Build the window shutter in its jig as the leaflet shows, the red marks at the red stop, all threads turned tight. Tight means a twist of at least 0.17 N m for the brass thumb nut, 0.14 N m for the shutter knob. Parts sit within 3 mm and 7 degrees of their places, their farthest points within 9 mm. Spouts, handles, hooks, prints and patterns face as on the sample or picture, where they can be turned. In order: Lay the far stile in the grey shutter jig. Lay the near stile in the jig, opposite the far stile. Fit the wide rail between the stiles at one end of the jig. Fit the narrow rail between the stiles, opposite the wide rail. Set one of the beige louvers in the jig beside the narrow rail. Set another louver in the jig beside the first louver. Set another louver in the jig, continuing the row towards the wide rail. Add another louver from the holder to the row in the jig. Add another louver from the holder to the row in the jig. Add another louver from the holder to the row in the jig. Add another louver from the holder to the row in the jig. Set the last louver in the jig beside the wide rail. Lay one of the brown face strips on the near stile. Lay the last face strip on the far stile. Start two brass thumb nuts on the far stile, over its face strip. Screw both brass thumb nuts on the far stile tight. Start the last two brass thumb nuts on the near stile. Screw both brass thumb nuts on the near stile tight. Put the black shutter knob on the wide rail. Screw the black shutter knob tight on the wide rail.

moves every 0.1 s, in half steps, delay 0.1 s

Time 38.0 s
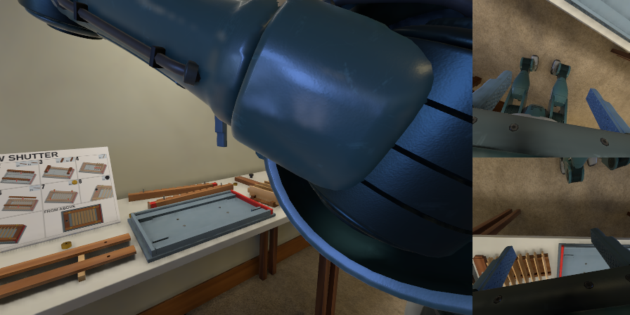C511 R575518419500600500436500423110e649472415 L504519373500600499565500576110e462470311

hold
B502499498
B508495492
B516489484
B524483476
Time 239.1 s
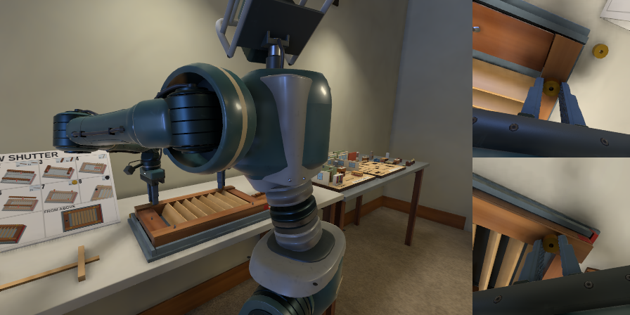C511 R484582488499600500538500593022e558526508 L425584446501600499441501581024e413512373

R502502499500612500500 L501500502500614500500
R500502500500612500500 L501500502500612500500
R500502500500612500500 L500500500500612500500
R502502499502612499500 L500500500500612500500
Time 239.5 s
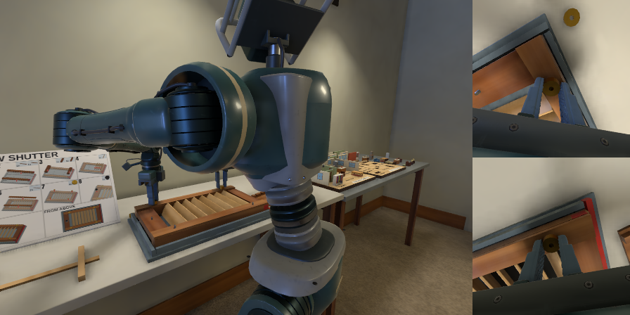C511 R484582488499600500593501536022e558528507 L425584446500600499518501598024e413511374

R502502499502612499500e499506498 L501500502500614500500
R502502499500610500500 L501500502500612500500
R502502499500612500500 L501500502500614500500
R502502499500606500500 L501500502500606500500
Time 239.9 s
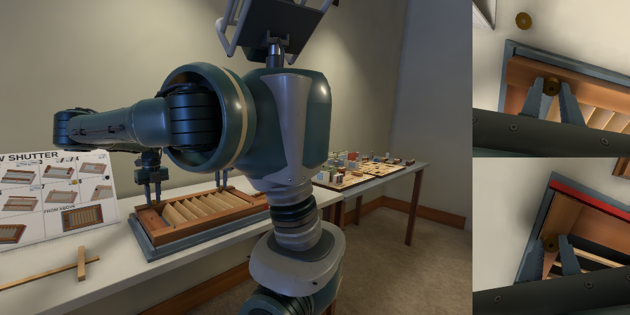C511 R484582488499600500591501458022e558530506 L425584446500600499584500554024e413511374

R502502499500568500500 L501500502500568500500
R500502500500526500500 L501500502500528500500
hold
hold
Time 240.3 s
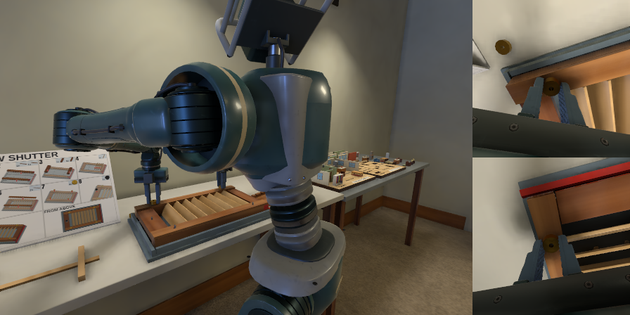C511 R484582488499600500559501419022e558532506 L425584446500600499600500506024e413511374

R502502499500454500510 L501500502500452500510
R502502499500410500508 L501500502500408500506
R500502500500388500500 L501500502500388500500e500496500
R498498501500388500500 L499500498500388500500
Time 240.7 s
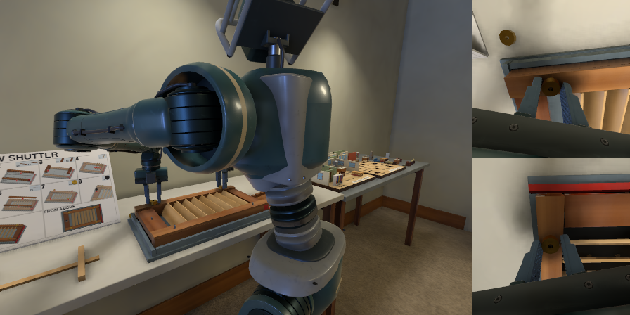C511 R485582488499600500581501441030e558531506 L425584446500600499593500537030e414511374

R500498500500388500500 L499500498500386500500
R500498500500390500500e500480506 L500500500502388499500
R500500500500390500500 L500500500500388500500
R498500501500390500500 L500500500500388500500
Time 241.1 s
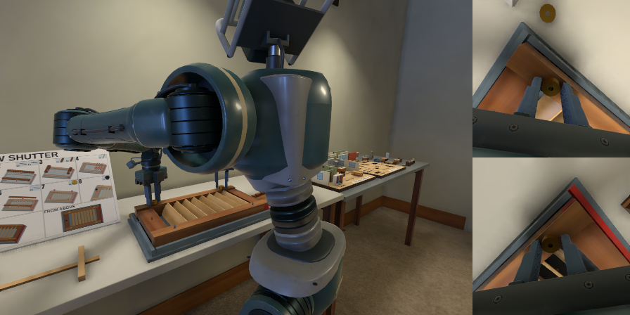C511 R485582488499600500596501528030e558527507 L425584446500600500527500596030e413511374

R500500500499390498500 L500500500500388500500
R500500500500388500500 L500500500500388500500
R498500501498388501500 L500500500500388500500
R500500500498388501500 L500500500500388500500
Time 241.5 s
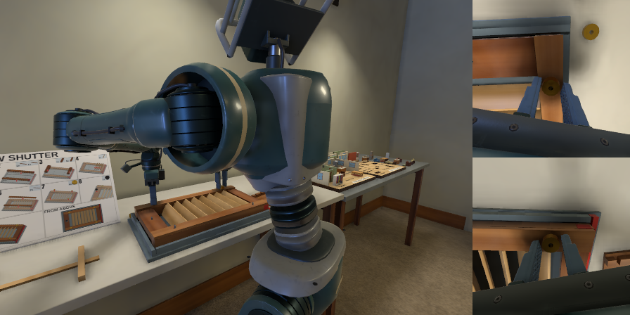C511 R485582488499600500555500584030e558526508 L425584446500600500457501590030e413512374

R501500502500390500500 L500500500500386500500e500496500
R500500500500388500500 L500500500500386500500
R500498500500388500500 L500500500500388500500
R500498500500388500500 L500502500500388500500
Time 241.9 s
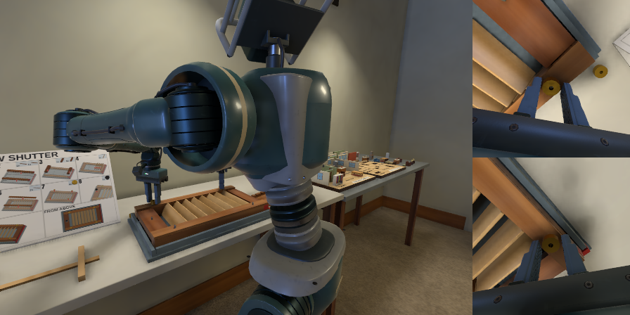C511 R485582488499600500477500597030e558524508 L425584446500600500405501530030e413511374

R500500500500388500500 L500500500500386500500
R500500500500388500500 L500500500500386500500
R500500500500390500500 L500500500500388500500
R500500500499388498500 L500500500500386500500
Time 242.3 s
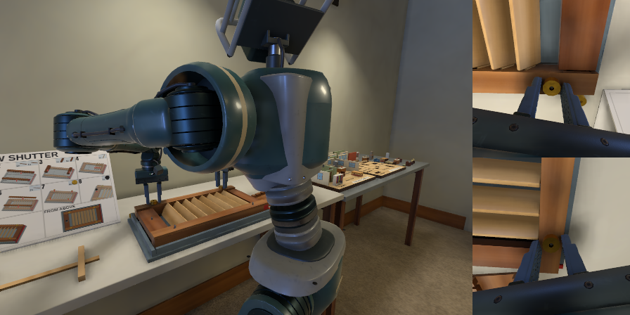C511 R484582488499600500414499551030e558523508 L425584446501600499413500452030e413512373

R500500500499388498500e497484505 L500500500500388500500
R498500501500390500500 L500500500500390500500e499498498
R501500502500388500500 L500500500500388500500
R500498500500388500500 L498498501500386500500
